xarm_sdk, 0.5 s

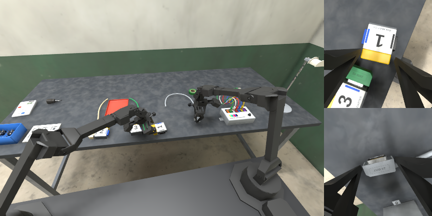R 472 -347 26, -1 -1 -100, 96 -27 -1, 66. L 424 -70 43, 18 -45 -88, -98 -12 -14, 66. Camera -124 -16 665, 74 -14 -66, -19 -98 0
right.set_servo_cartesian([471.7, -347.3, 25.8, -179.5, 0.8, 74.2])
right.set_gripper_position(850)
left.set_servo_cartesian([424.5, -70.0, 42.9, -170.8, -27.4, -87.3])
left.set_gripper_position(850)

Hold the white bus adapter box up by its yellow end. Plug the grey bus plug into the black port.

right.set_servo_cartesian([472.1, -347.2, 18.8, -179.6, 0.7, 74.2])
left.set_servo_cartesian([431.1, -66.2, 28.3, -173.6, -27.1, -85.8])
